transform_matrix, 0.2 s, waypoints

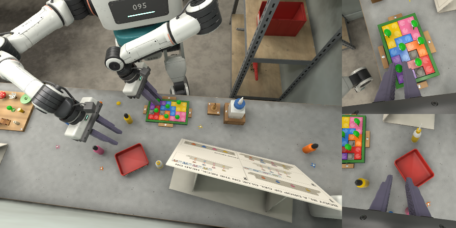R 545 -171 908, 19 38 -90, 90 -44 1, 30. L 396 -7 835, 20 39 -90, 89 -46 0, 15. Base. Camera 806 25 1601, -40 1 -92, 18 98 -6
right matrix: 0.397 0.897 0.193 0.545 0.812 -0.441 0.381 -0.171 0.427 0.006 -0.904 0.908; gripper: 0.030
left matrix: 0.410 0.890 0.201 0.396 0.802 -0.456 0.385 -0.007 0.435 0.004 -0.901 0.835; gripper: 0.015
base: 0.000 0.000 0.000

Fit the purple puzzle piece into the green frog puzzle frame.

right matrix: 0.397 0.897 0.193 0.545 0.813 -0.441 0.381 -0.171 0.427 0.005 -0.904 0.907
left matrix: 0.411 0.889 0.201 0.396 0.802 -0.457 0.384 -0.007 0.433 0.003 -0.901 0.835; gripper: 0.030
